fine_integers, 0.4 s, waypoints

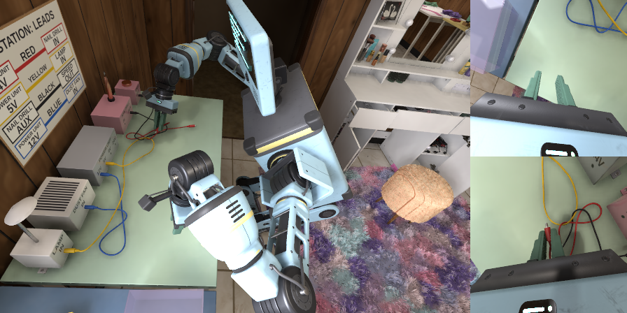R 566 -55 76, 15 38 -91, 94 -35 0, 10. L 421 393 142, 18 6 -98, 31 -95 0, 30. Base. Camera 349 698 729, -10 -69 -72, -99 1 14
56557,-5489,7637,-23489,-16307,-5087,1022,42144,39268,14151,-30579,-4776,-2853,2960,0,0,0

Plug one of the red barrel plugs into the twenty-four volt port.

60364,-3523,7712,-27401,-10552,-5989,40,42156,39274,14176,-30584,-4777,-2853,2960,-19,0,-2
